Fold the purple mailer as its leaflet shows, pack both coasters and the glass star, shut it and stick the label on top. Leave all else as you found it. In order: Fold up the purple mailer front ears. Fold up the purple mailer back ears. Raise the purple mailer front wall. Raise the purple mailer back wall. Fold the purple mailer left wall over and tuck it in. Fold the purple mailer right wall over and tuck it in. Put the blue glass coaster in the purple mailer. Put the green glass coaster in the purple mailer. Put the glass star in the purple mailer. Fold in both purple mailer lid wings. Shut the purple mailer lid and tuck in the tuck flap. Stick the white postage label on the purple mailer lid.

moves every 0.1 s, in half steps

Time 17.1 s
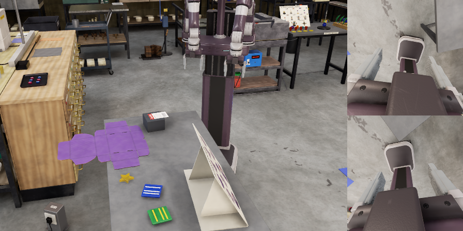C526 R532681786500600500403500523094e529561814 L590676737500600501403500523094e603569782

B498533489
B498529490
B498523492
B498517495
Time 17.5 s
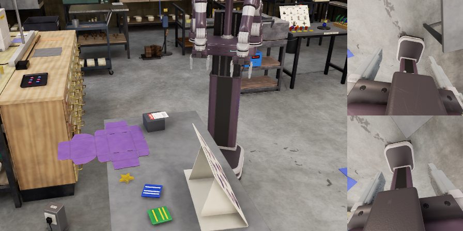C526 R542682785500600500403500526094e540561813 L598676734500600501403500526094e613569779

B499512497
B500507498
B502504498
B506509494
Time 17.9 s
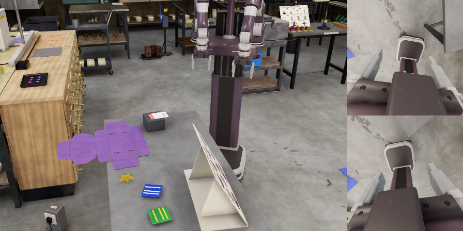C526 R544682784500600500404500527094e543561813 L600676734500600501404500526094e616569778

B512520488
B518531482
B523539478
B528546474
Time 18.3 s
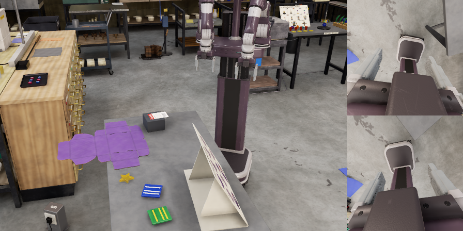C526 R551681775500600500405500532094e551561805 L604676721500600501405500532094e622569767

B531552471
B533554469
B533554468
B533553469
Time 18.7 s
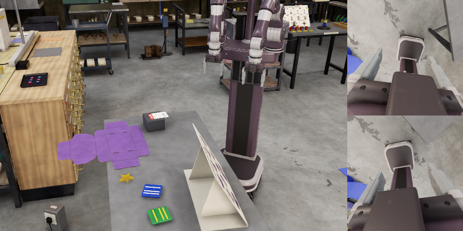C526 R562682759500600500409500541094e565561789 L610677700500600501409500541094e632569744

B530550471
B526544475
B522536479
B517528484
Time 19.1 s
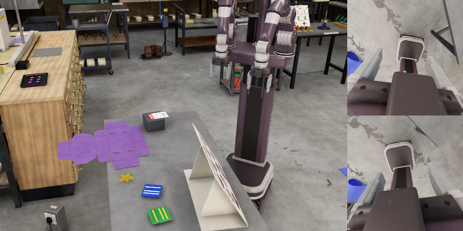C526 R570682745500600500412500548094e575561775 L613677683500600501412500547094e639569725

B510518490
B504507496
R498498507 B504502497
B509502493
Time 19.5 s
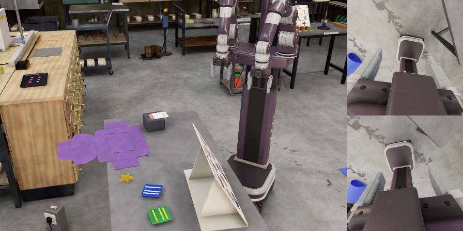C526 R570681744500600500413500549094e577561771 L612676681500600500413500549094e640569720

B515505488
B522508483
B529510478
B535512474
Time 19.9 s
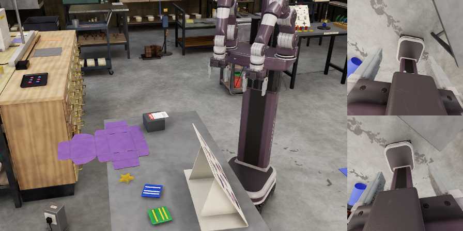C526 R565681736500600500416500554094e574561764 L603676671500600501416500554094e634569710

B540513470
B545515466
B549516462
B553517459
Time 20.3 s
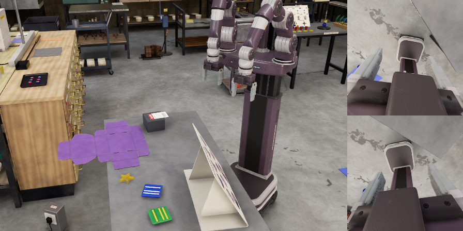C526 R554681723500600500422500563094e566561751 L585676655500600501422500563094e620569691

B557518456
B560519454
B563520452
B565520451
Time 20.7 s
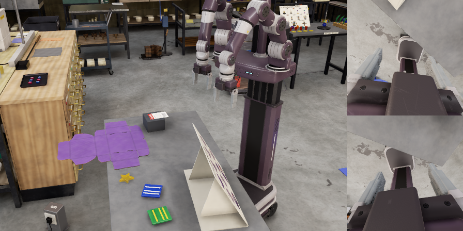C526 R537682708500600500432500573094e553561735 L558676636500600501432500573094e599569668

B566520450
B566520450
B565521450
B565521450
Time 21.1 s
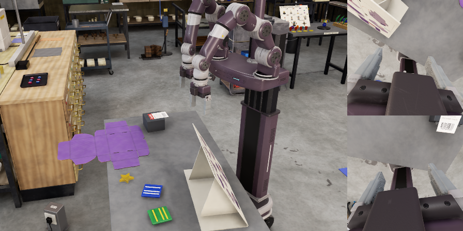C526 R517682695500600500444500583094e537561719 L526676620501600501444500583094e571569646

B563520452
B561519454
B558518456
B554517458
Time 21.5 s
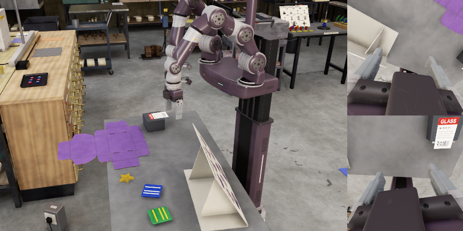C526 R496682686500600500456500590094e520561706 L496677610501600501456500590094e544569629

B550516461
B546515465
B541513469
B535512473
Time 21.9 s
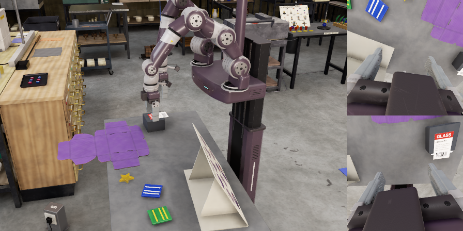C526 R481682681500600500465500594094e506561699 L472677606501600500465500594094e521569620

B529510477
B523508482
B517506487
B511504492
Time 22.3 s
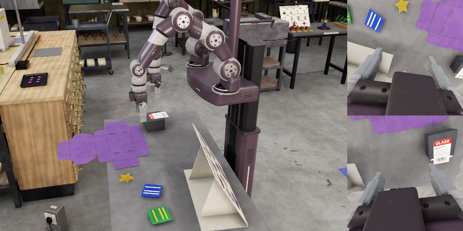C526 R473682679500600500470500595094e498561695 L461677605501600500470500595094e509569615

hold
hold
hold
hold
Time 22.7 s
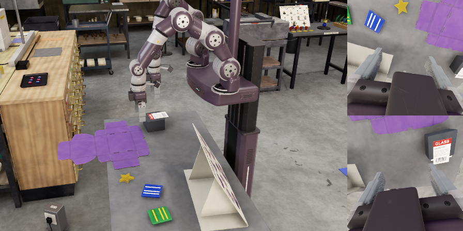C526 R473681680500600500470500596094e497561695 L461676605501600500470500595094e507569615

hold
L499500499
hold
hold
